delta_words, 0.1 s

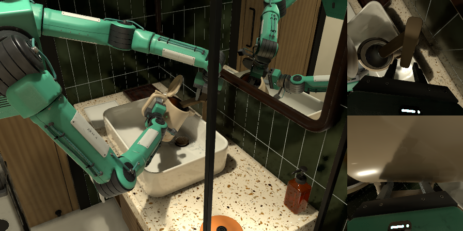R -103 723 1264, -10 3 99, -48 87 -7, 69. L 110 677 1227, -16 93 32, 95 24 -21, 44. Base. Camera 1746, -1 52 85, 100 3 0

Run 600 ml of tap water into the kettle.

R left 4 up 3 near 1 tipright 1 open 9 L up 5 near 2 B500500500
